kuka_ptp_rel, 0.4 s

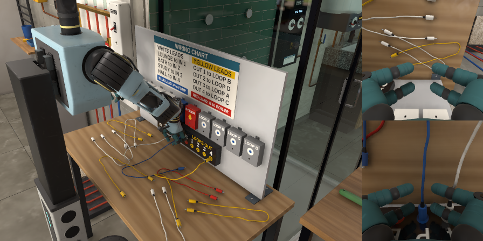R joints 45 -1 -74 48 45 -70 -40, 471 -4 63, 1 0 -100, 1 100 0, 24, tips 19 -20 109, 19 20 109, -19 20 109, -19 -21 110. L joints 30 81 -60 121 66 -68 -48, 353 338 202, 3 0 -100, 0 100 0, 24, tips 19 20 109, 19 -20 109, -19 -20 109, -19 20 109. Torso joints 923. Base. Camera -282 -987 884, 55 68 -49, 78 -63 1

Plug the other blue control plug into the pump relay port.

R: PTP_REL {A1 -1.92, A2 8.34, A3 -0.81, A4 18.09, A5 -2.68, A6 -5.59, A7 8.32}
L: PTP_REL {A1 0.01, A2 -0.03, A3 0.00, A4 0.09, A5 -0.07, A6 -0.08, A7 0.11}
L: GRIP(24.4)
